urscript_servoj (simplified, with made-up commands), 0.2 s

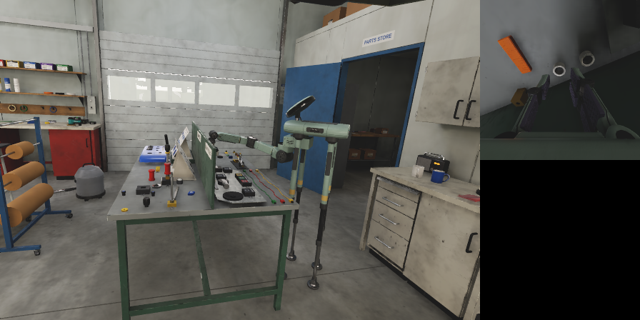R joints 22 99 -83 67 -93 87 -145, 903 138 77, 25 5 -97, -17 98 0, 37. Torso joints 595. Base. Camera -282 2029 629, 40 -89 -23, -90 -42 6
servoj([0.3864, 1.7220, -1.4527, 1.1621, -1.6215, 1.5260, -2.5331])
rq_move(177)
set_torso([0.595])
set_base([0.000, 0.000, 0.0000])

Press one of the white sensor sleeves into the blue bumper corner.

servoj([0.3887, 1.7152, -1.4578, 1.1712, -1.6310, 1.5131, -2.5342])
